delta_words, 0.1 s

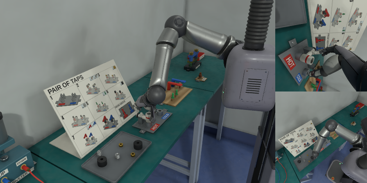R 32 544 939, 34 76 56, -86 1 51, 67, tips 13 0 105, 19 79 106, 5 80 106, -8 34 55. Base. Camera 639, -1 43 90, 100 3 0

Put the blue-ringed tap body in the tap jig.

R right 4 up 8 away 16 tipnear 5 ccw 7 tipleft 2 close 17t500507500i500489500m500489500r500500500 B500500500
